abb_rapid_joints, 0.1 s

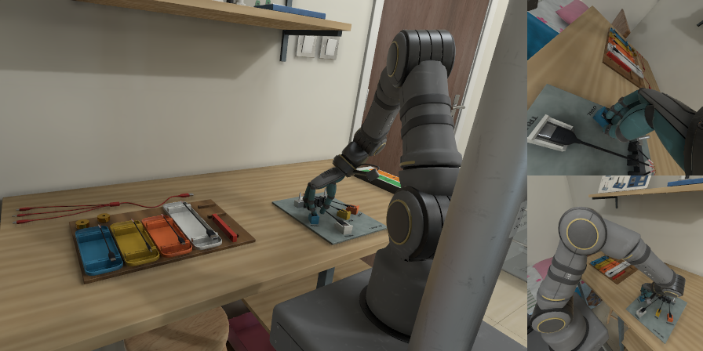R joints 25 24 -12 111 48 63 -128, 409 -121 38, 0 0 -100, 46 89 0, 9, tips 12 28 104, 20 50 105, 5 50 105. Torso joints 473. Base. Camera -179 476 409, 77 -54 -33, -55 -83 9
MoveAbsJ [25.2,24.3,-11.7,110.8,48.3,62.6,-128.5], vmax, fine, tool0;
g_MoveTo 8.9;
Set_thumb [12.4,28.2,104.4];
Set_index [20.0,49.5,105.1];
Set_middle [5.2,49.9,104.7];
Set_torso [473.4];
Set_base [0.0,0.0,0.0];

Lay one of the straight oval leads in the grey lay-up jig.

MoveAbsJ [25.0,24.0,-11.7,110.6,48.0,62.8,-127.9], vmax, fine, tool0;
g_MoveTo 12.3;
Set_thumb [12.5,25.1,104.4];
Set_index [20.1,54.1,105.5];
Set_middle [5.2,54.5,105.8];
Set_base [-0.1,0.0,0.0];
